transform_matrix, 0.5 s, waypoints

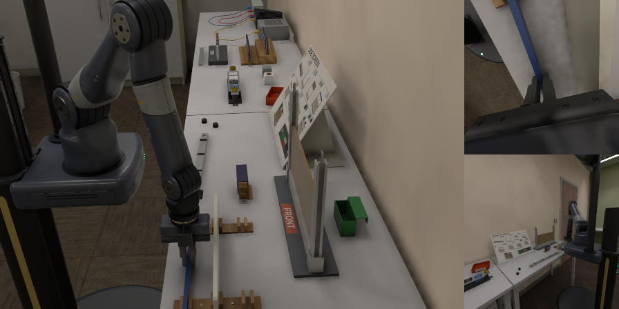R 314 -239 22, 0 0 -100, 100 0 0, 8. Base. Camera 425 -1127 801, 0 87 -49, 100 -2 -4
matrix: 0.003 1.000 -0.005 0.314 1.000 -0.003 -0.002 -0.239 -0.002 -0.005 -1.000 0.022; gripper: 0.008
base: 0.000 0.000 0.000

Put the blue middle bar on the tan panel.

matrix: 0.004 1.000 -0.005 0.333 1.000 -0.004 -0.002 -0.231 -0.002 -0.005 -1.000 0.101; gripper: 0.000
